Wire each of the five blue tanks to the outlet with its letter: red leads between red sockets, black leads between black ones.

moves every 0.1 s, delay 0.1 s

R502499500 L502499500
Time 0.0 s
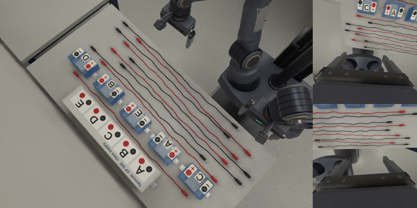C573 R516700376500600500427500568110e585663406 L578694290500600500427500568110e651663294

R502497500 L502497500
R501491500e500492500 L501492500e500492500
R501484500e500483500 L501484501e501483500
R502478501e500478500 L502478501e500478500
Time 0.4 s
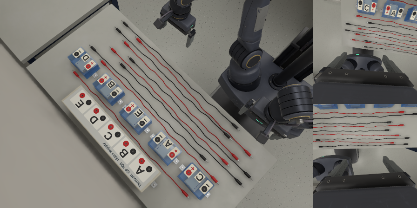C573 R516697376500600500427500568110e584662406 L577691290500600500427500568110e650662294

R502474501e499479500 L502474500e498480500
R501474500e499480500 L501474500e498480500
R501476500e499479500 L501477500e499479500
R502478500e500479500 L502478500e500479501
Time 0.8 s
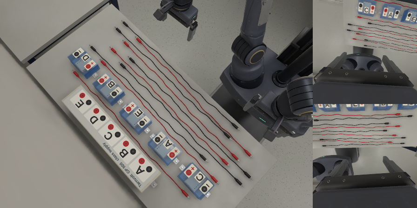C573 R516687376500600500427500568110e584652406 L577680290500600500427500568110e650653294

R502479500e501479500 L502479500e501479500
R502480501e501480500 L502480500e501480500
R502480501e501480500 L502480500e501480500
R502481500e501480500 L501481501e501480500
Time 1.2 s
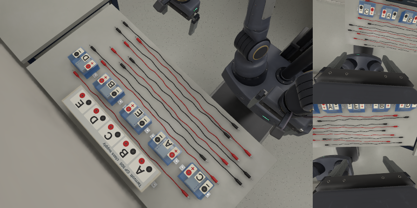C573 R516678376500600500427500568110e584643406 L578671290500600500427500568110e650643294

R502485500e502480501 L501486500e503479499
R501491500e501487501 L502492500e503486499
hold
hold
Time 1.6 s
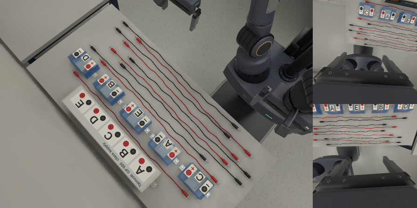C573 R516673376500600500427500568110e585635406 L578666290500600500427500568110e651635294

hold
hold
hold
B500496500
B501488499
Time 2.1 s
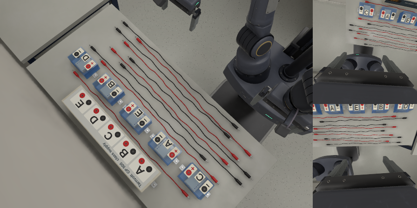C573 R516673376500600500427500568110e585635406 L578666290500600500427500568110e651635294

B502478497
B502467496
L498500503 B503458495
B504450495
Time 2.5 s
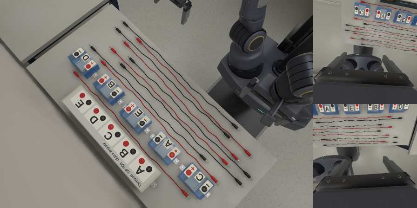C573 R507672384500600500428500569110e578635412 L568666298500600500427500569110e643635300

B504444494
B504439493
B504434492
B504433492
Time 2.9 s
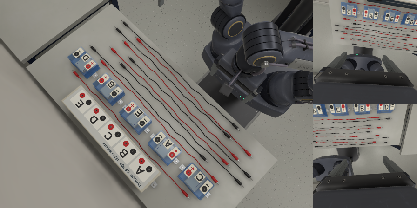C573 R488672403500600500429500570110e560635429 L547666315500600500429500570110e623635315

L501499501 B504435493
B504438493
B504442493
B504448494
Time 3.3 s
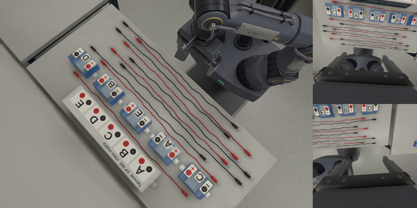C573 R466673425500600500431500572110e539635449 L524666336500600500430500572110e600635334

B503454495
B502464496
B502474497
B501484498
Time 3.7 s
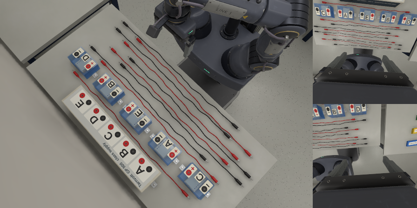C573 R453673439500600500432500573110e525635464 L509666350500600500431500573110e584635348

hold
hold
hold
hold
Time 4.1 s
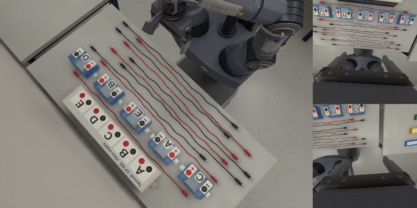C573 R452672441500600500432500573110e522635467 L508666351500600500432500573110e581635350

hold
hold
hold
R501500499500499500460 L502500499500501500460
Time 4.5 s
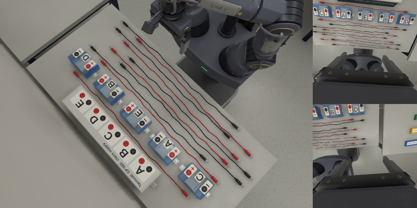C573 R451673441500600500432500573110e522635467 L507666352500600500432500573110e580635351

R498504495501497500460 L503505492500503499460
R494510489503493499460 L505512482500507497460
R489519479505488498500 L507521468501512494500
R483527472506483498460 L508529457501516492460
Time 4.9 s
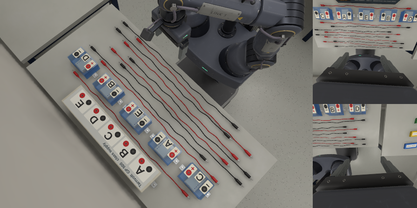C573 R449676438501600503426499567089e520636466 L508670346504600500438502578090e581636349

R480530469507481498460 L508533452501519491460
R479531468507480498460 L509535450501520491460
R479531467507479498460 L510535449501520491465
R480531468507479498460 L510534449501520491500
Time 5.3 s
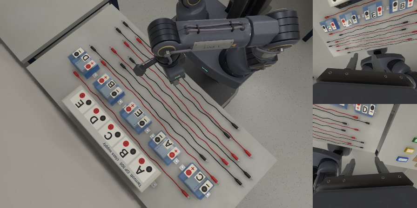C573 R439690424503599514410496543053e506637459 L511685325517598499463507593034e578639342

R479531468507480499472 L510534449501520491500
R479531468507480499500 L509533449501520491500
R479530469507480498500 L509532449500520491500
R478530468507480498500 L509533448500520491500
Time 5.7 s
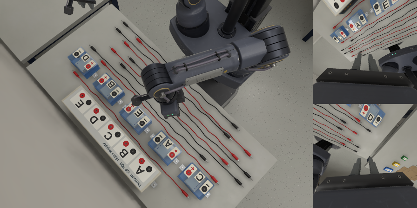C573 R430704409500597526401496512018e490642448 L515701302530595494494508599021e572644333

R477530466507480498500 L509533447501520491500
R477529466507480498500 L509532447501520491500
R478529467507480498500 L508532447501520492500
R478530467507479498500 L508532447501520491500
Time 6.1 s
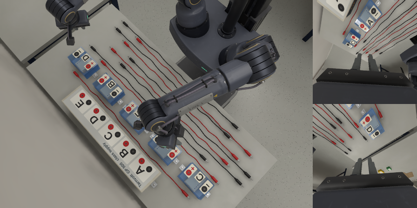C573 R419718395494593536402501481018e477652433 L519715278540590485525505597021e565652324

R478530468507480499500 L508532449500520491500
R478530469507480499500 L507534450500520492500
R478531469507480498500 L507535450501520492500
R479533470507480498500 L507535451501519491500
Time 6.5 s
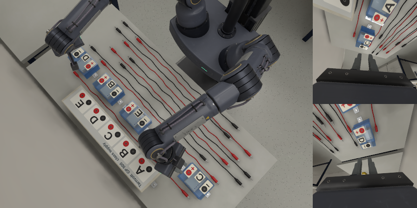C573 R409731380485589543412508452018e469665416 L522731255546585473553498585021e559664315

R482534474506482498500 L506536456500518492500
R486533480505486499500 L505536466500515494500
R490535488503491500500 L504536479500509497500
R494537495501496500500 L502537490499504499500
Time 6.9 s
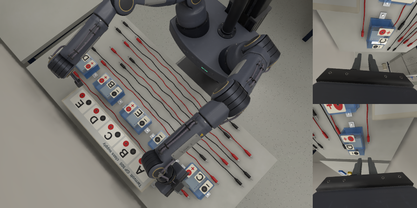C573 R401747369477586546427516434018e466681402 L524747237548580464571489570021e555678308

R497537500 L501536497
R500534502 L501534500
R501526502 L502527501
R501517502 L502517501
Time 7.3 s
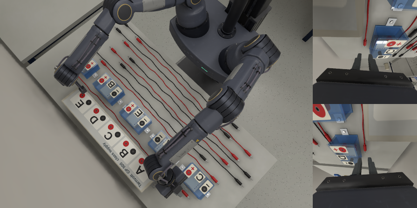C573 R400763369476585546428516432018e464690399 L524763235548579462572489568021e553686305

R501507502 L501507501
R501502501
hold
hold
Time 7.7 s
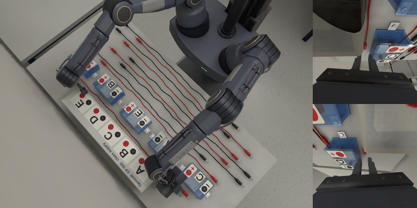C573 R399766369476585546428516433018e463692399 L525766235547579462572490568021e552688305

hold
hold
R502498502e498502502
Re498502503 L501498502
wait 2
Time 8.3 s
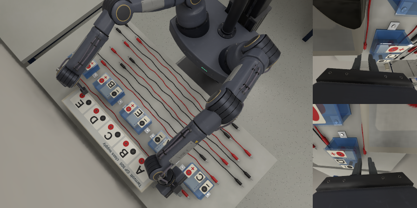C573 R400766369476586546428516432018e462692400 L525766236547579462572490568021e552688305

hold
R500506504 L505506498
R499513507 L508513496
R498518509 L509518495
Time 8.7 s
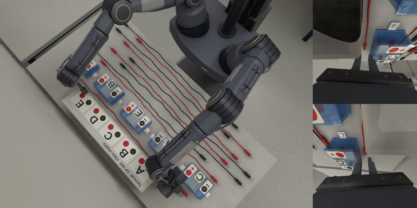C573 R399768370476586546428516433018e462693400 L526768235547579462572490568021e552688304

R497520509 L508520496500501500500
R499517507 L507517498
R501513503 L504513499
R501510503 L502510501
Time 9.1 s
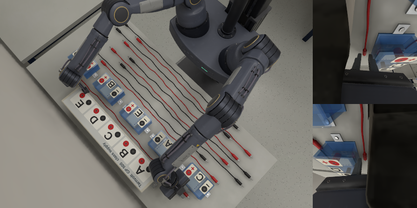C573 R398776373476586546428516433018e461696401 L528776233547579462573489568021e553692303

R501507502 L502507501
R501503502 L501503501
hold
hold
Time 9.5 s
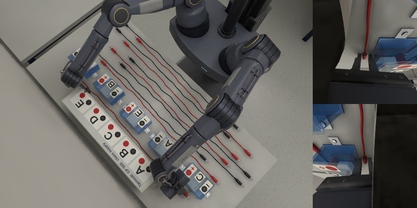C573 R399779373476586546428516432018e460697401 L529779233547579461573489568021e552694302

R501500501500500500482 L501500501500500500479
hold
hold
L501499501
hold
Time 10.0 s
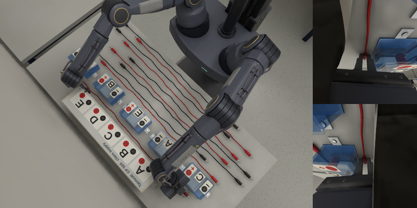C573 R399779373476586546428516432012e460697401 L529779233547579461573489568012e552694302

hold
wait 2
R500494500 L500494501
R500487499 L499487501
R501477497498501500500 L496477502501500501500
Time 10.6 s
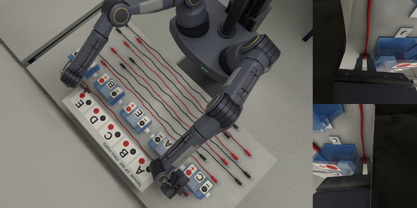C573 R398777373476585546428516432011e460697401 L529777233547579462573489568011e552693302

R501470496496502499500 L494470505501499502500
R502466497491505498500 L491465509503498505500
R502463498486508497500 L488463514505498508500
R502461500481510496500 L485461518506497510500
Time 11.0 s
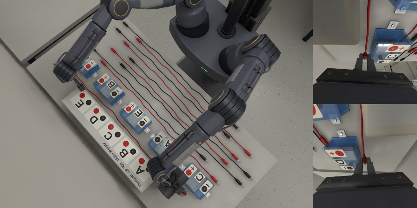C573 R399764371480590538424511435011e461690404 L525764236543583465572491569011e554686304

R502462501478512496500 L484462520507496511500
R502462500476513495500 L482461520507496511500
R502462500476512495500 L483462521507496511500e511486502
R501459500476512495500 L483461522507496512500
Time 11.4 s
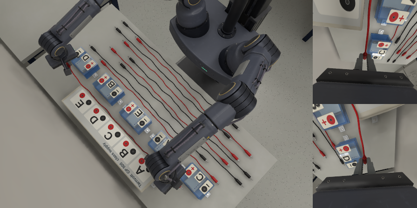C573 R399747371490599509414496449011e460678418 L517747244530592476570496572011e559676306

R502460500477512495500e501487536 L484462520507496512500
R502461500478512495500 L481463522508496512500
R502464501478512496500 L479466524508496513500
R505470502481510496500 L473472529508496514500
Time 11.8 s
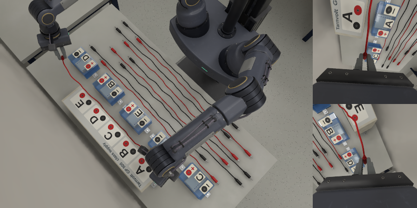C573 R399730371496597475406488469011e461670434 L509731254514598488565500576011e563669308

R509476503484508497500 L466478534509496515500
R511484504487507497500 L459485538510495516500
R513490505489506498500 L455489541511494517500
R514492505490505498500 L452491542511494518500
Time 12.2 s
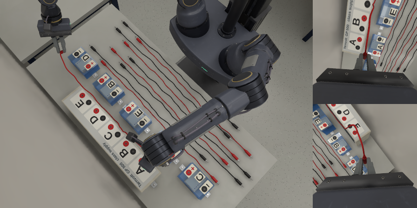C573 R403721372496589454402487484011e465664448 L492722269491600502559503580011e564666310

R514493505490505498500 L451491543511495519500
R513498505488506498500 L452495543511495518500
R513505505487507497500 L452500542511495518500
R512512505486507497500 L453506540510495518500
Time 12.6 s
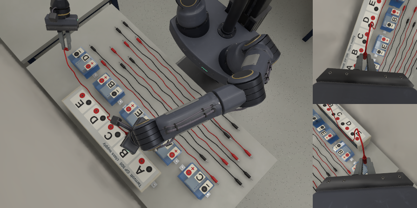C573 R408720374493580440401488495011e471660458 L470719288464592517551504586011e563665311

R512517504484508497500 L454510539510494517500
R513520504483509497500 L453512540510494517500
R513522505483509497500 L454513540510495518500
R511522505485507497500 L459513535509495517500
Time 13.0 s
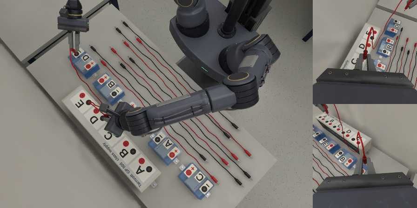C573 R413728376488564424401493510011e473662470 L449724306441576526543503590011e560668311

R509524505487506497500 L464515530508495514500
R507529503490505498500 L474518522506497510500
R505532502494503499500 L486520513503498506500
R504533500 L495522505502499503500
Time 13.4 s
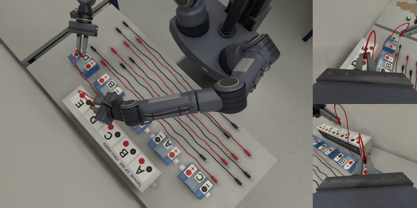C573 R416740378483550415402500520011e470675482 L435731318427561530538500593011e554676309

R502532500 L500521501
R502526500 L502519499500500501500
R501519500 L502517500
R501512500 L502511500
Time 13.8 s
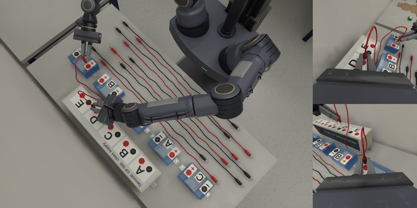C573 R417753378483549415402500520011e466687485 L434740319425559530537500593011e553682307

R502507500 L502507500
L501503500
hold
R501499500
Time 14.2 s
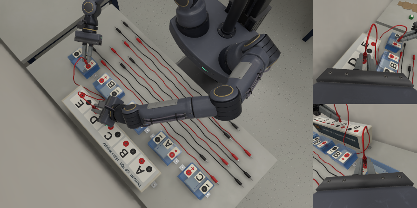C573 R417756378483549415402500520011e465690486 L434743319425559530537500593011e553684306

L502499500
hold
hold
L502499499
R501499499
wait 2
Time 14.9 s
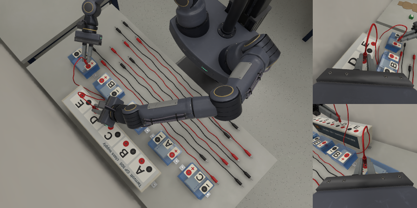C573 R417756378483549415402500520011e465690485 L434743318425560530537500593011e553684306

hold
R502500500 L502500500
R502502500 L502503499
R501504499 L502504499
R501504499 L501505499
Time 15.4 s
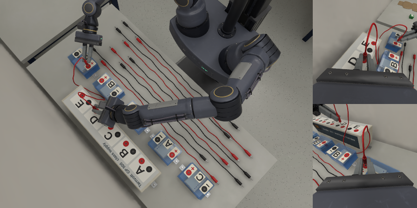C573 R417757377483549415402500520011e464691485 L434744318425560530537500593011e553684306

R501504500 L501505499
R502505500 L502505499
R502504500 L502504500
R502504500 L502505501
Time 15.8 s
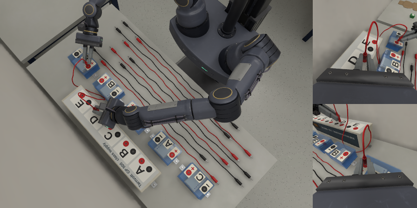C573 R417760377483550415402500520011e464693485 L434746318425559530537500593011e553686305

R501505500 L502507500
R501506500500500500500 L502509500
R501505500 L502506500
R501506500 L502506500
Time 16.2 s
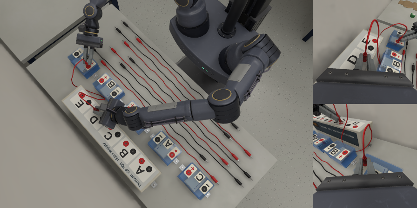C573 R417762377482549415402500520011e463695486 L434748318425559530537500593011e552688305

R501507500 L502509500
R501508500 L502510500
R501508500 L502511500
R501499500501500500500 L501498500500500499500
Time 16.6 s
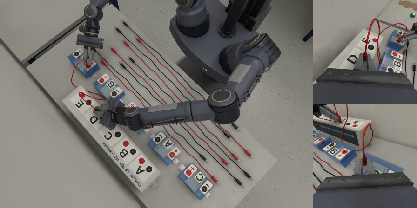C573 R417763377482548414402500520011e463697486 L434750318424558530537500593011e552689304

L502497500
hold
hold
hold
hold
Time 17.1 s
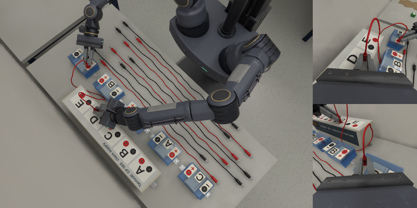C573 R417763377483549414402500520011e463697486 L434750318425559530537500593011e552689304

R502507500502500500500 L503508500499500498500
R502513501503500499500 L504518500498500497500
R502515501503500499500 L504520500
hold
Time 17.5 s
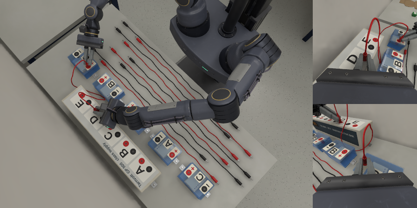C573 R417763377482548414402499520012e463697486 L434750318424559529536501593012e551689305

hold
hold
R501505500503500499500 L503507500500501497500
R501500500501500499510 L502500500500501498510
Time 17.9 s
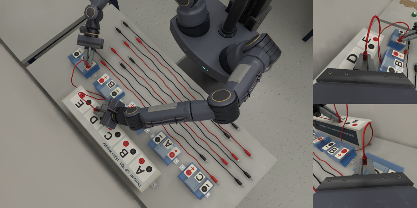C573 R417764377482548414402499520011e462698486 L434751318424558529536501593012e552690304

R501499500 L502498500
hold
hold
R502497500 L503497500
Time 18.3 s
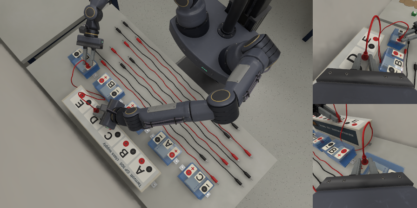C573 R416764377482549415402500520021e463698486 L434751318425559530537500593022e552689304

R503494503 L502490500
R503490507 L502482500
R504484513 L502469501
R505479517 L504461502
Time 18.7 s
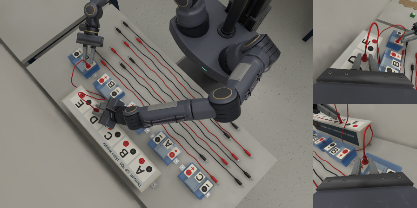C573 R417761379482549415402500520021e464695487 L434745318425560530537500593022e552686305

R506472519501500500500 L511460508
R506468518502499501500 L520468513499500499496
R507467514508497503500 L529476508497501496500
R508470509514495505500 L535486500495501493500
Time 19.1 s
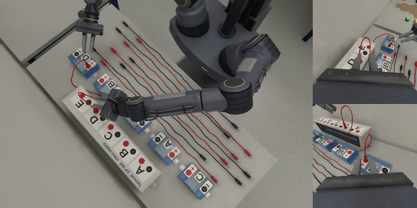C573 R419749388483552416402498519021e472684491 L440730322426561529537501593022e558674308

R509473502520493506500 L538492489493502491500
R509476498523491507500 L538494482491502489500
R508475497525491508500 L539495478490502488500
R509476500525492508500 L538495480491502488500
